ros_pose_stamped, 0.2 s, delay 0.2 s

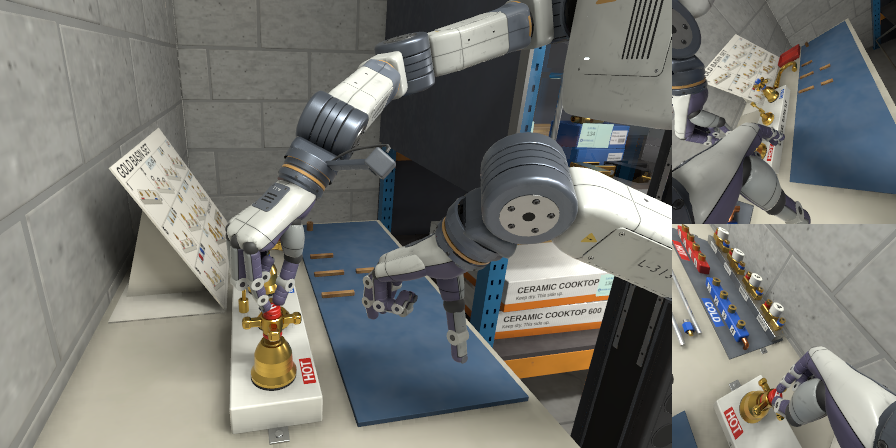R 660 131 152, 3 3 -100, 87 50 4, 0, tips 15 33 124, 16 53 125, 7 43 74, -10 40 66, -21 39 59. L 494 185 128, 0 0 -100, -50 87 0, 96, tips 15 13 123, 24 -106 124, 6 -106 125, -10 -40 66, -21 -39 60. Base. Camera 679 586 416, -20 -92 -35, -98 21 2
right_pose: {position: {x: 0.6596, y: 0.1312, z: 0.1516}, orientation: {x: 0.500, y: 0.866, z: 0.021, w: 0.003}}
right_gripper: {position: 0.0005}
right_thumb: {thumb_x: 0.0148, thumb_y: 0.0328, thumb_z: 0.1239}
right_index: {index_x: 0.0164, index_y: 0.0533, index_z: 0.1254}
right_middle: {middle_x: 0.0066, middle_y: 0.0433, middle_z: 0.0739}
right_ring: {ring_x: -0.0100, ring_y: 0.0400, ring_z: 0.0659}
right_little: {little_x: -0.0214, little_y: 0.0387, little_z: 0.0593}
left_pose: {position: {x: 0.4939, y: 0.1850, z: 0.1283}, orientation: {x: -0.259, y: 0.966, z: 0.000, w: 0.001}}
left_gripper: {position: 0.0960}
left_thumb: {thumb_x: 0.0149, thumb_y: 0.0127, thumb_z: 0.1227}
left_index: {index_x: 0.0237, index_y: -0.1057, index_z: 0.1242}
left_middle: {middle_x: 0.0059, middle_y: -0.1058, middle_z: 0.1250}
left_ring: {ring_x: -0.0100, ring_y: -0.0402, ring_z: 0.0661}
left_little: {little_x: -0.0214, little_y: -0.0388, little_z: 0.0597}
base: {forward: 0.0000, left: 0.0000, turn_left: 0.000}

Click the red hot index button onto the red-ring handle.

right_pose: {position: {x: 0.6577, y: 0.1302, z: 0.1291}, orientation: {x: 0.501, y: 0.865, z: 0.013, w: -0.001}}
right_gripper: {position: 0.0004}
right_thumb: {thumb_x: 0.0166, thumb_y: 0.0521, thumb_z: 0.1180}
right_index: {index_x: 0.0196, index_y: 0.0377, index_z: 0.1183}
right_middle: {middle_x: 0.0066, middle_y: 0.0433, middle_z: 0.0708}
right_ring: {ring_x: -0.0100, ring_y: 0.0400, ring_z: 0.0628}
right_little: {little_x: -0.0209, little_y: 0.0393, little_z: 0.0568}
left_pose: {position: {x: 0.4965, y: 0.1856, z: 0.1266}, orientation: {x: -0.259, y: 0.966, z: 0.000, w: 0.000}}
left_thumb: {thumb_x: 0.0151, thumb_y: 0.0126, thumb_z: 0.1224}
left_index: {index_x: 0.0241, index_y: -0.1056, index_z: 0.1241}
left_middle: {middle_x: 0.0060, middle_y: -0.1060, middle_z: 0.1250}
left_ring: {ring_x: -0.0100, ring_y: -0.0402, ring_z: 0.0665}
left_little: {little_x: -0.0214, little_y: -0.0389, little_z: 0.0601}
